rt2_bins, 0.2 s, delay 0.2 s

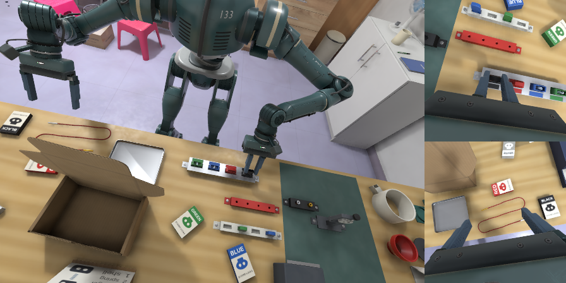R 458 -358 181, 50 4 -87, 7 -100 0, 110. L 459 282 69, 52 3 -86, 6 -100 0, 25. Base. Camera 776 89 676, -54 5 -84, -19 97 18

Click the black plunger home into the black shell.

0 128 128 128 128 128 128 0 128 128 128 128 128 128 255 128 128 128
